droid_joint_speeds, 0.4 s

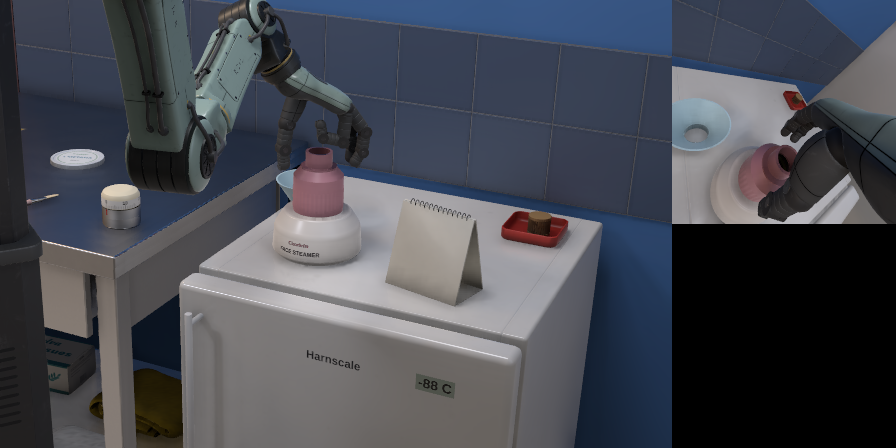R joints -49 11 103 -31 -92 53, 497 332 164, 1 1 -100, 98 -19 1, 98, tips 18 -2 148, 31 114 150, 9 116 150, -13 49 76. Torso joints 816. Base. Camera -297 -1174 731, 45 81 -37, 88 -47 3

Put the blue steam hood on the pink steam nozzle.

[-0.10, -0.08, 0.21, -0.02, 0.26, -0.29, 0.16, 0.003, 0.002, 0.000, 0.000, 0.000, 0.000, -0.002, -0.004, 0.000, 0.000, 0.001, 0.007, 0.000, 0.000, 0.000, 0.000]
